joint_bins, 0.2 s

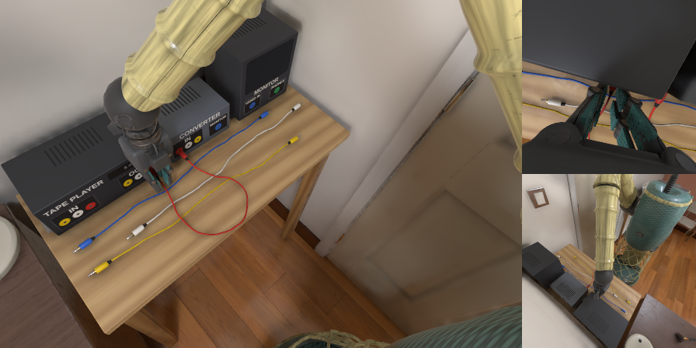R joints 132 -3 25 101 -30 -37 43, 719 20 51, 1 0 -100, 1 -100 0, 16. Torso joints 575. Camera 326 152 679, 34 -42 -84, -68 -73 9

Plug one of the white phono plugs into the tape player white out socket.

134 132 132 135 121 132 128 37 128
